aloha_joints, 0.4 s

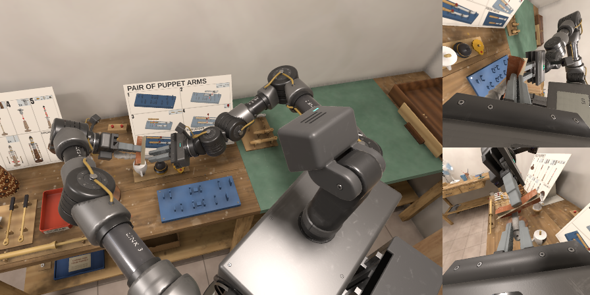R joints 79 33 -105 117 4 -38 -100, 576 -4 228, 64 69 -33, 74 -67 4, 14. L joints 93 2 -123 31 -45 93 94, 615 24 258, -50 -74 -45, -58 -10 81, 2. Torso joints 745. Base. Camera 48 292 1047, 38 -47 -80, -73 -68 5
[1.617, 0.030, -2.140, 0.543, -0.780, 1.615, 1.640, 0.02, 1.383, 0.579, -1.838, 2.038, 0.063, -0.669, -1.743, 0.12, 0.745, 0.000, 0.000, 0.000]

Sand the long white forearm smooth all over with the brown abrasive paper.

[1.624, 0.132, -2.031, 0.722, -0.945, 1.463, 1.506, 0.05, 1.380, 0.585, -1.838, 2.037, 0.070, -0.663, -1.749, 0.00, 0.745, 0.000, 0.000, 0.001]
